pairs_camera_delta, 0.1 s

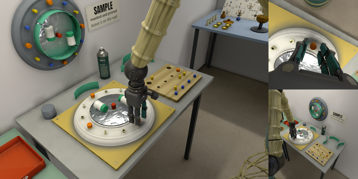R 15 116 904, 4 81 59, -51 52 -68, 39. Base. Camera 691, -3 -81 -59

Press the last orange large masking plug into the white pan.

position x=+13 y=-31 z=+6 | base forward=+0 left=+0 turn_left=+0.0
